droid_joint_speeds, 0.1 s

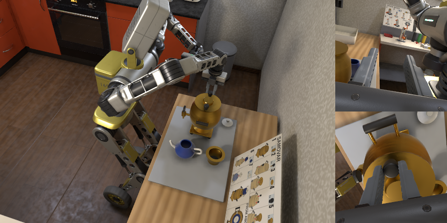R joints 129 -18 -119 65 -37 76 155, 399 139 252, -1 0 -100, 100 1 -1, 23. L joints 68 109 -95 127 5 74 -118, 229 231 277, 1 -99 12, -100 -1 0, 40. Torso joints 356. Base. Camera 550 -925 1202, -23 65 -73, 93 38 5

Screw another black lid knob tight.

[0.07, -0.07, -0.13, -0.05, 0.18, -0.02, 0.75, 0.85, 0.00, 0.00, 0.00, 0.00, 0.00, 0.00, 0.00, 0.64, 0.000, 0.000, 0.000, 0.00]
